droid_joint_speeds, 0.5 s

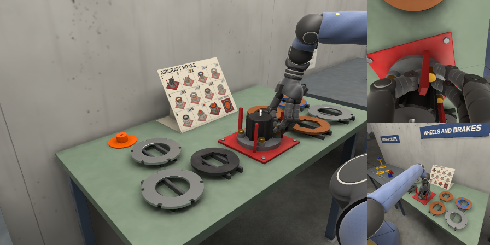R joints 51 136 -48 124 -71 39 -34, 276 -703 66, 18 18 -97, -66 75 1, 11, tips 0 -17 176, 15 17 178, -15 16 178. Torso joints 304. Base. Camera 244 291 513, 34 -85 -41, -94 -35 -4

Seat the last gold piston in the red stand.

[0.00, 0.00, 0.00, 0.00, 0.00, 0.00, 0.00, 0.83, 0.000, -0.015, 0.000, 0.000, 0.019, 0.000, 0.000, 0.020, 0.000, 0.000, 0.000, 0.000, 0.000]
